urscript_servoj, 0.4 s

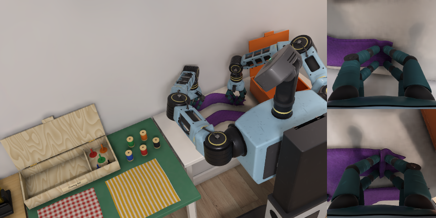R joints 103 23 -125 81 -71 64 5, 527 -127 816, -1 0 -100, -71 -70 1, 8, tips 19 -10 131, 19 13 131, -19 13 131, -19 -12 130. L joints 88 11 -104 53 97 -77 -38, 588 83 817, 0 0 -100, -18 98 0, 5, tips 19 10 131, 19 -11 131, -19 -13 131, -19 11 131. Torso joints 632. Base. Camera -580 602 2042, 69 -21 -69, -40 -91 -12
servoj([1.8037, 0.4045, -2.1773, 1.4211, -1.2465, 1.1149, 0.0913]) # right
rq_move(238) # right
set_thumb([0.019, -0.010, 0.131]) # right
set_index([0.019, 0.013, 0.131]) # right
set_middle([-0.019, 0.013, 0.131]) # right
set_ring([-0.019, -0.012, 0.130]) # right
servoj([1.5293, 0.1851, -1.8071, 0.9166, 1.6911, -1.3485, -0.6714]) # left
rq_move(243) # left
set_thumb([0.019, 0.010, 0.131]) # left
set_index([0.019, -0.011, 0.131]) # left
set_middle([-0.019, -0.013, 0.131]) # left
set_ring([-0.019, 0.011, 0.131]) # left
set_torso([0.632])
set_base([0.000, 0.000, 0.0000])

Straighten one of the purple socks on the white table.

servoj([1.7928, 0.3868, -2.1716, 1.3926, -1.2404, 1.1194, 0.0827]) # right
rq_move(254) # right
set_thumb([0.019, -0.004, 0.131]) # right
set_index([0.019, 0.008, 0.131]) # right
set_middle([-0.019, 0.007, 0.131]) # right
set_ring([-0.019, -0.007, 0.130]) # right
servoj([1.5259, 0.1655, -1.8035, 0.8943, 1.6906, -1.3512, -0.6740]) # left
rq_move(255) # left
set_thumb([0.019, 0.003, 0.131]) # left
set_index([0.019, -0.003, 0.131]) # left
set_middle([-0.019, -0.006, 0.131]) # left
set_ring([-0.019, 0.004, 0.131]) # left
set_base([0.000, 0.000, -0.0003])
